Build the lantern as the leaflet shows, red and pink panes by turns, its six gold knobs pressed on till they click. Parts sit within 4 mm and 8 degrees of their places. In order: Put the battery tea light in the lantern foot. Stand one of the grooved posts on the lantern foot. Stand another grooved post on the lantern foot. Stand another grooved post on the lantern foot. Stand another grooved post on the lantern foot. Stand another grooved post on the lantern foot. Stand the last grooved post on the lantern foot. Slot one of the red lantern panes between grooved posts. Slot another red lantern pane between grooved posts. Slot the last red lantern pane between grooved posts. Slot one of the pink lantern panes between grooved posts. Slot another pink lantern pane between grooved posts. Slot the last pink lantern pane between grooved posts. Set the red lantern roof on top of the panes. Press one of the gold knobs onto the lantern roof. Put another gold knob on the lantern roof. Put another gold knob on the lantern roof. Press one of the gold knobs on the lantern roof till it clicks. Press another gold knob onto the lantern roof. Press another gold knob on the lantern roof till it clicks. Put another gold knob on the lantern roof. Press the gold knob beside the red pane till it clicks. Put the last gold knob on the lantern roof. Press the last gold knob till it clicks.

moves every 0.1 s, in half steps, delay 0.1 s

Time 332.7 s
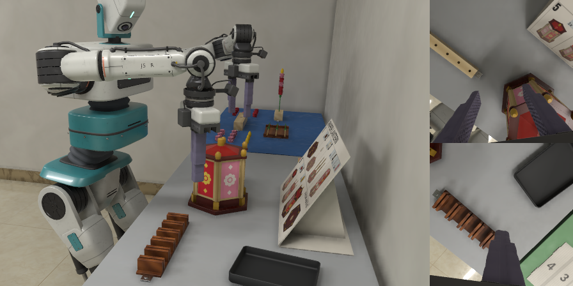C516 R491586475500600500540500408000e416524474 L521573598500600500560500420070e508522671

hold
hold
hold
hold
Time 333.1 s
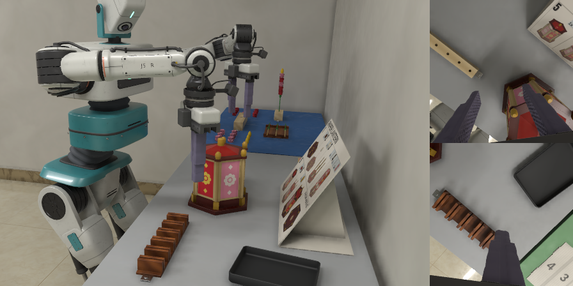C516 R491586475500600500540500408000e416524474 L521573598500600500560500420070e508522671

hold
hold
hold
hold
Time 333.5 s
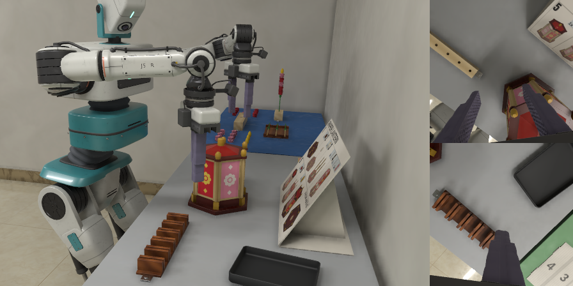C516 R491586475500600500540500408000e416524474 L521573598500600500560500420070e508522670

done
